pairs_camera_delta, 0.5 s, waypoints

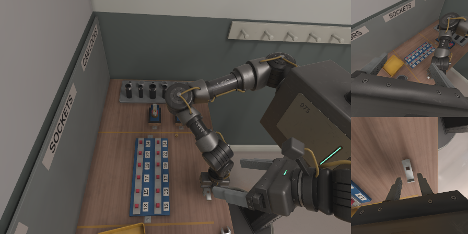R 148 324 920, -7 75 66, 100 4 6, 41. L 124 127 456, -71 6 70, 65 -32 68, 110. Base. Camera 935, 7 -65 -76

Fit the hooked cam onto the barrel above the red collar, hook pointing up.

R: position x=-2 y=+17 z=+17 | L: position x=+0 y=+1 z=+0 rotation rx=+0.3 ry=+0.1 rz=+0.6 | base forward=+0 left=+0 turn_left=+0.0
